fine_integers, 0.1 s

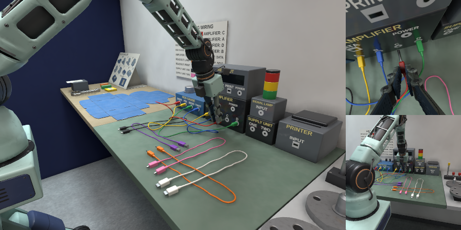R 698 -25 65, 37 2 -93, 0 -100 -2, 12. Base. Camera 131 -537 355, 54 77 -35, 81 -58 -3
69818,-2457,6488,-30707,40,-5834,1184,0,0,0

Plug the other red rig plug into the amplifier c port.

70246,-2494,6287,-30728,149,-5842,3,2,-2,-1
